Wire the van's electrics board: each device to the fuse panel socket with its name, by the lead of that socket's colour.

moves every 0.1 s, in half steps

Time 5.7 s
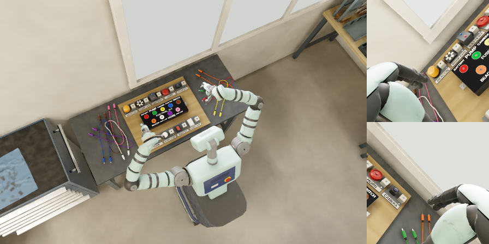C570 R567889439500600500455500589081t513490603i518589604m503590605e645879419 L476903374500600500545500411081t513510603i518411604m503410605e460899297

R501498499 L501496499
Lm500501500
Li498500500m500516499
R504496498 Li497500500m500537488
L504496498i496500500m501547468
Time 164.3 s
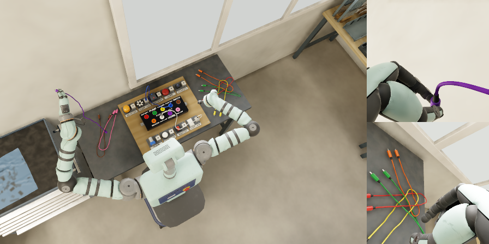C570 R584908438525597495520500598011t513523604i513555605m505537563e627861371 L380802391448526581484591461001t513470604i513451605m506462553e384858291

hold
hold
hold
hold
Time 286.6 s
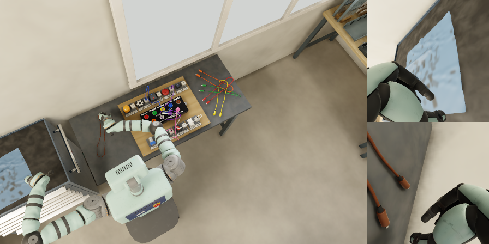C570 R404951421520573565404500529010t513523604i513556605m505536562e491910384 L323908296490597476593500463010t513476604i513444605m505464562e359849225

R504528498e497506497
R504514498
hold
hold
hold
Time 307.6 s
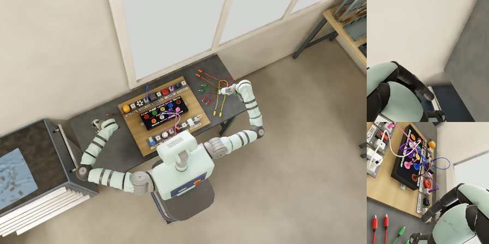C570 R599908448501597526400500503011t513523604i513555605m505536562e647897378 L396920386457585468559499419010t513476604i513444605m505464562e398882312

L530524603492532515500
L530526603494534516500
L529532602497534516500
L529542596497534516500
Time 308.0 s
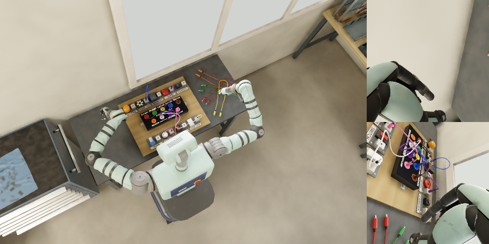C570 R599908448501597526400500503011t513523604i513555605m505536562e647897378 L402927410441577476538500407010t513476604i513444605m505464562e406891331

L525562582497534516500
L519580566497532516500e534532539
L511590542498530514500
L504588517501526511500
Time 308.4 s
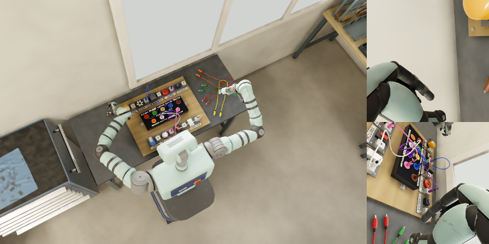C570 R599908448501597526400500503011t513523604i513555605m505536562e647897378 L407940425429569486518499402010t513476604i513444605m505464562e414898341

L499570501502516507500
L497546497
L498524496
L498506496500502500500
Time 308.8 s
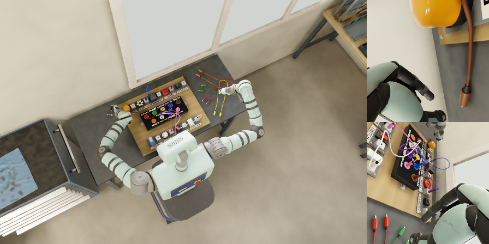C570 R599908447501597526400500503011t513523604i513555605m505536562e647897378 L407954427425566493509500400010t513476604i513444605m505464562e416904340

hold
hold
L500506494501502496500
L501518493502504491500
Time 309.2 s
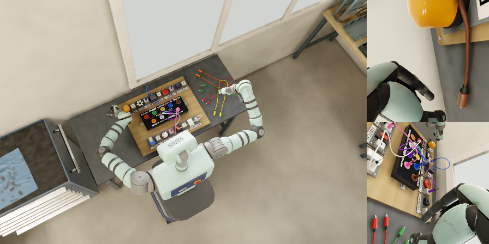C570 R599908448501597526400500503011t513523604i513555605m505536562e647897378 L407955427425566494507500400010t513476604i513444605m505464562e415904340

L500532492502504489500
L498538493502504489500
L498532496501504493500e503508500
L500522497e504504504
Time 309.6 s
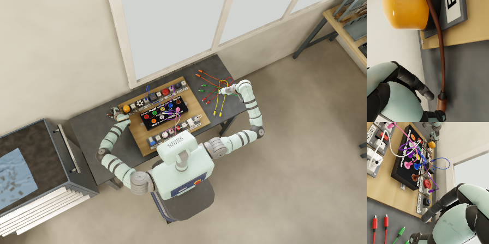C570 R599908448501597526400500503011t513523604i513555605m505536562e647897378 L407963426430571497505500400010t513476604i513444605m505464562e415906338

L500512497
L500504497
L501500499
hold
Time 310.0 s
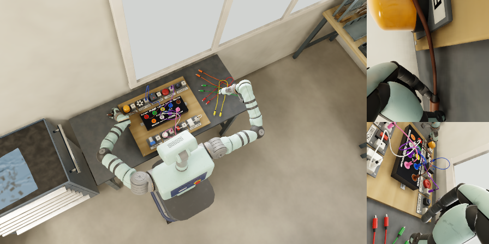C570 R600908448501597526400500503011t513523604i513555605m505536562e647897378 L407966426430572497504500400010t513477604i513444605m505464562e416907338

L500498497
hold
Lt501496499i501505499m500500499
Lt501492498i501509498m500500497
Lt501491498i501509498
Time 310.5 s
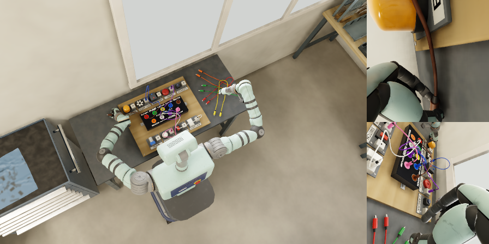C570 R599908448501597526400500503011t513523604i513555605m505536562e647897378 L407966426430572498504500400003t513472603i513449604m506464561e415907338

L500490497t501493498i501507498m500500497
L500480497t501494499m500500497
L499470499
L497460497m500500497
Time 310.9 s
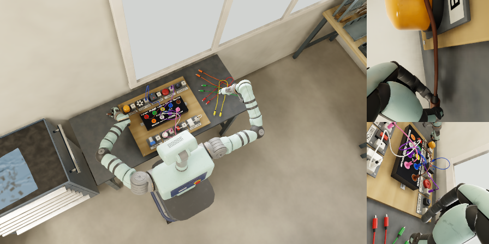C570 R599908448501597526400500503011t513523604i513555605m505536562e647897378 L407961426430572498504500400002t513471603i513450604m506464557e415905338

L500450497t500494498i501506498
L500444497m500500497
L500452497
L500466497
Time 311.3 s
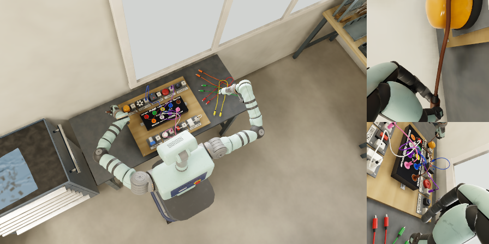C570 R599908448501597526400500503011t513523604i513555605m505536562e647897378 L408952426430572498504500400002t513471603i514450604m506464554e412901337

L497480497m500499499
hold
hold
hold
L500476497501502496500e493480499
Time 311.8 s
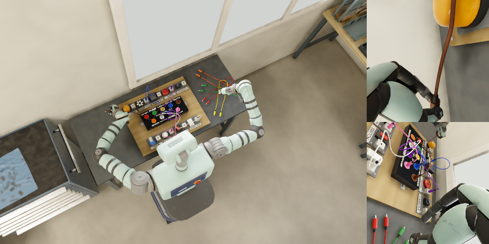C570 R599908448501597526400500503011t513523604i513555605m505536562e647897378 L407950426430572497504500400002t513471603i514450604m506463553e412900337

L504450496501506490500
L518426492499512480500
L536414490500516470500
L566428487498518466500t501491498i501509498m500499499
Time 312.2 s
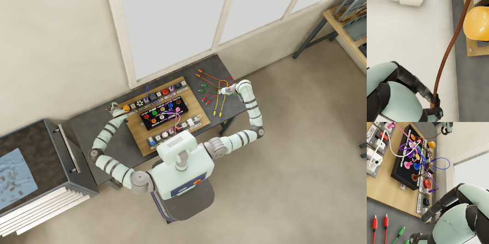C570 R599908448501597526400500503011t513523604i513555605m505536562e647897378 L412936425441581503496501400002t513471603i514450604m506463553e407891333

L590450484497520465500t501489497i501511497
L601472484495520463500t501487496i502513495
L604488484493520464500t502485494i503515493
L607494484493520464500t502483493i503517492e508498512
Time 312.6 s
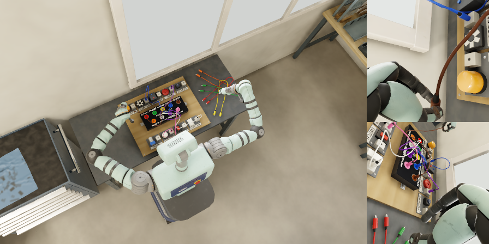C570 R600908448501597526400500503011t513523604i513555605m505536562e647897378 L434929422465593507481500402002t513470603i513451604m506462552e407887333

L608496482491520462500t502482492i503517492
L608498482490520464500t502481492i503518492
L607498484488522465500
L608498485488522465500
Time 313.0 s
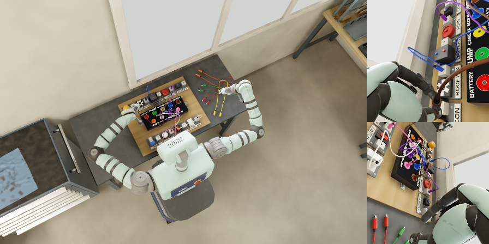C570 R599908447501597526400500503011t513523604i513555605m505536562e647897378 L459929419492600503466500406000t511468603i521452604m506462552e409888337

L607498486486520465500
L607498486484520467500t509485494i494517491
L610498486484520467500t508488495i493513494
L608500485483520468500i495515493
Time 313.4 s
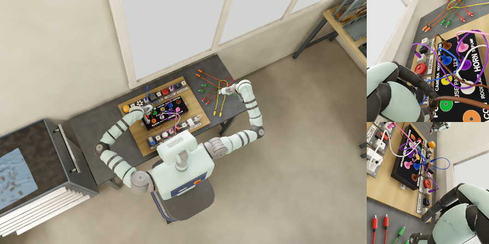C570 R599908448501597526400500503011t513523604i513555605m505536562e647897378 L483929416516598490451499413000t505465601i518451605m506462552e416893345

L607500486481520467500
L607498486480520468500
L607500486480520471500
L607502486479518473500
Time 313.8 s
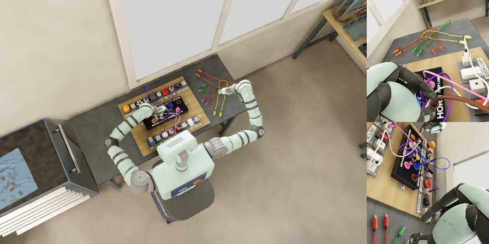C570 R599908448501597526400500503011t513523604i513555605m505536562e647897378 L508930412535589471438499422000t505465601i518451605m506462552e428899354

L607504486479518473500
L604510486478518474500t509486495i499518492
L596520487478516477500
L572532489485512484500
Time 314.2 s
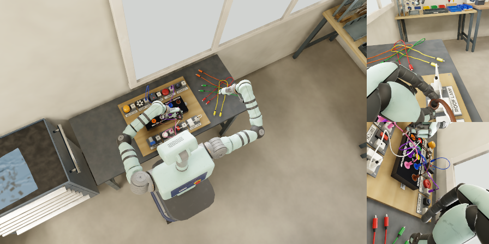C570 R599908448501597526400500503011t513523604i513555605m505536562e647897378 L529931410544577453429498430000t505465601i518452605m506462552e445907361

L544538494491508489500
L518530495
L503520497500500497500
L497510497
